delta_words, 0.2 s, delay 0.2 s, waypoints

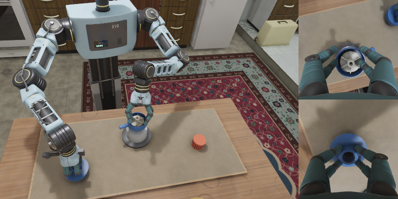R -244 819 372, 0 100 0, -17 0 99, 26, tips 19 -20 131, 19 22 131, -19 23 131, -19 -21 131. L 5 713 543, -4 91 -41, -100 -2 6, 48, tips 19 33 132, 19 -31 132, -19 -34 131, -19 33 132. Base. Camera 883, 5 73 68, 100 -7 0

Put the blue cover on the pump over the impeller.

R right 40 up 78 away 31 ccw 15 close 15t499515494i501473488m501474489r501527488 L right 100 down 2 near 5 tipnear 1 ccw 10 tipright 1 open 14t500506500i500492500m500494499r500506500 B500500500
